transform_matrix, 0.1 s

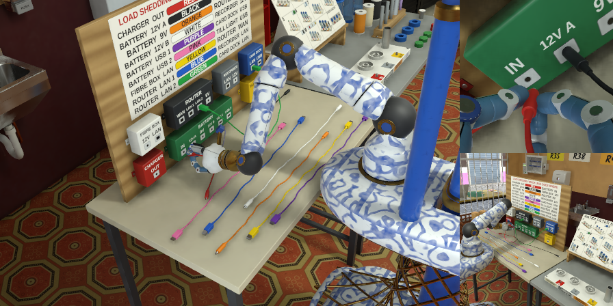R 603 226 66, 94 -7 -32, -32 -41 -85, 4, tips 0 -16 147, 5 5 144, -5 4 143. Base. Camera -273 1089 975, 52 -61 -60, -80 -60 -8
matrix: 0.072 -0.324 0.943 0.603 -0.907 -0.414 -0.073 0.226 0.414 -0.851 -0.324 0.066; gripper: 0.004; thumb: 0.000 -0.016 0.147; index: 0.005 0.005 0.144; middle: -0.005 0.004 0.143
base: 0.000 0.000 0.000

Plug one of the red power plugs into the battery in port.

matrix: 0.107 -0.263 0.959 0.603 -0.830 -0.555 -0.059 0.225 0.547 -0.790 -0.277 0.065; gripper: 0.003; thumb: 0.000 0.001 0.138; index: -0.013 -0.007 0.130; middle: 0.011 -0.007 0.131
